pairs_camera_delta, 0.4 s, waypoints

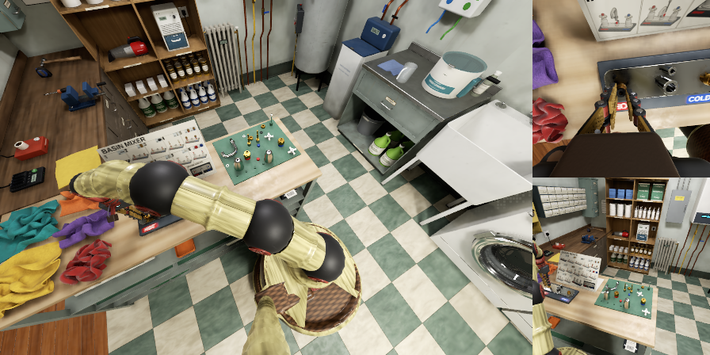R -567 163 805, 0 50 86, 93 -32 19, 17. Base. Camera 859, 1 -50 -86

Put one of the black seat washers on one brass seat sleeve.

position x=+1 y=+3 z=+3 rotation rx=+0.1 ry=-0.1 rz=+0.1 grip=+14 | base forward=+0 left=+0 turn_left=+0.0
